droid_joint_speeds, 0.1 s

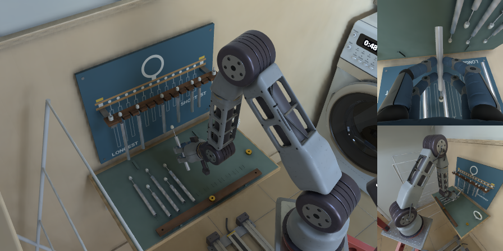R joints 30 39 139 8 -46 -83, 708 -291 119, 59 -45 -67, 67 73 10, 8, tips 18 -12 146, 18 12 146, -18 12 146, -18 -12 146. Torso joints 459. Base. Camera 505 582 1165, 14 -69 -71, -98 -19 -1

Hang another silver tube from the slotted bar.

[-0.08, 0.33, 0.08, 0.25, -1.42, -0.18, 1.00, 0.000, 0.000, 0.000, 0.000, 0.000, 0.000, 0.000, 0.000, 0.000, 0.000, 0.000, 0.000, 0.000, 0.000, 0.000, 0.00]
